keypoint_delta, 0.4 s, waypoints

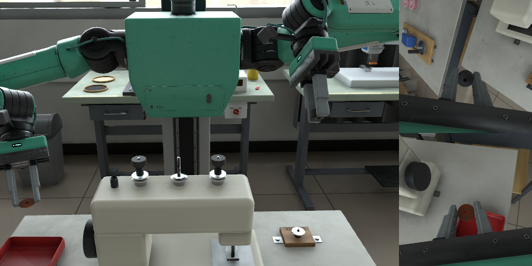R -350 408 632, 28 72 -63, -91 0 -41, 28. L 208 222 614, 1 75 -67, -15 66 74, 23. Base. Camera 576, 0 39 92, 100 0 0

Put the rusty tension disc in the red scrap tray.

R477592499490503499509503506 L500500500502493492498507508 B500500500
